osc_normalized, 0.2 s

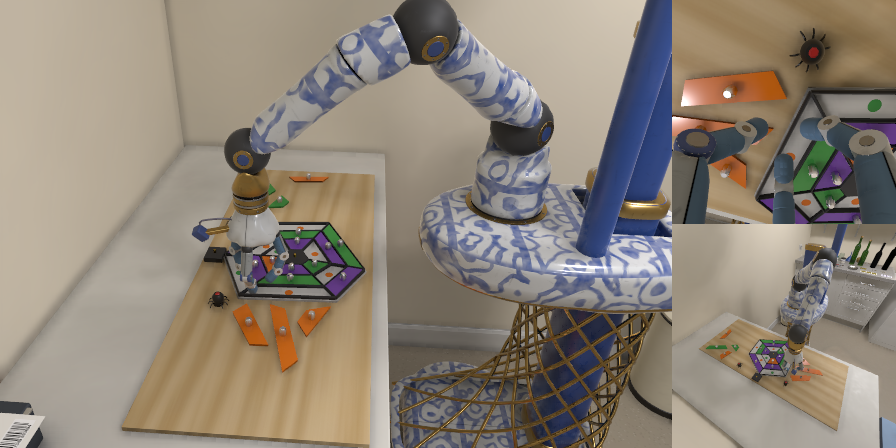R 537 191 70, 0 0 -100, -9 -100 0, 32, tips 0 -24 147, 21 12 147, -21 12 147. Base. Camera 348 993 675, 5 -86 -51, -100 -7 2

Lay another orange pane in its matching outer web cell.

[0.016, 0.248, -0.028, -0.005, 0.005, -0.220, 0.55, 0.000, 0.000, 0.000, 0.000, 0.000, 0.000, 0.000, 0.000, 0.000, 0.000, 0.000, 0.000]
